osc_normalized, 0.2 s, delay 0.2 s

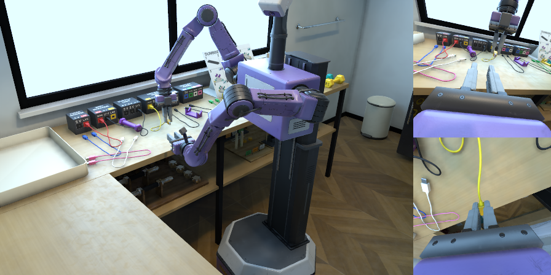R 388 -357 99, 2 20 -98, -99 11 0, 13. L 434 -197 88, 5 -100 0, -100 -5 0, 24. Base. Camera 987 1132 801, -43 -79 -45, -88 48 0

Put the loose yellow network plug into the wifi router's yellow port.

[0.071, 0.088, 0.003, 0.000, 0.002, 0.047, 1.00, 0.007, 0.005, 0.006, 0.000, 0.000, 0.000, 0.49, 0.000, 0.000, -0.052]
